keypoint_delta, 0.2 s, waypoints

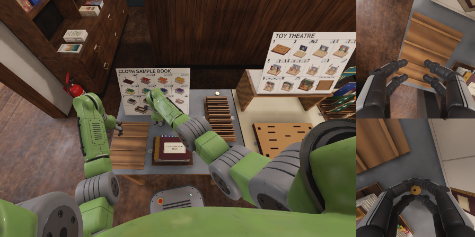R -107 818 444, 0 100 0, 36 0 93, 0, tips 19 -4 146, 18 3 144, -18 2 144, -18 -4 146. L -334 704 320, 0 100 1, 95 0 32, 34, tips 18 25 147, 18 -25 147, -18 -25 147, -18 25 146. Base. Head -10 60. Camera 1651, 0 87 50, 100 0 0

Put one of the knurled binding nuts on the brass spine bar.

R500497500500500500500500500t499516491i500481489m500480489r500520488 L500500500503501501494501500t500500500i500500500m500500500r500500500 B500499501 E500499
